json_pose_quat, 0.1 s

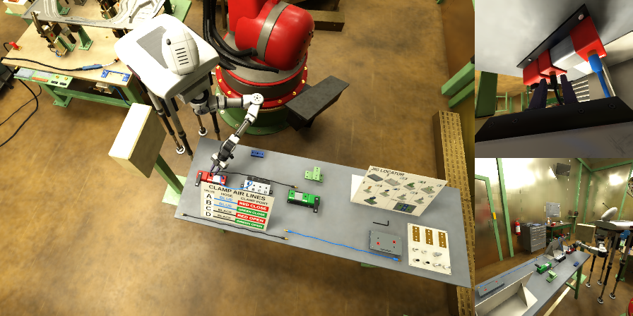R 576 -215 83, 1 -70 -72, 100 2 -1, 26. Base. Camera 1109 -469 1615, -30 26 -92, 69 73 -2
{"arm": {"position": [0.576, -0.215, 0.083], "rotation": [0.267, 0.648, 0.661, -0.266], "gripper": 0.026}, "base": [0.000, 0.000, 0.000]}

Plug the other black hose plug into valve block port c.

{"arm": {"position": [0.594, -0.174, 0.103], "rotation": [0.250, 0.685, 0.650, -0.213], "gripper": 0.030}}
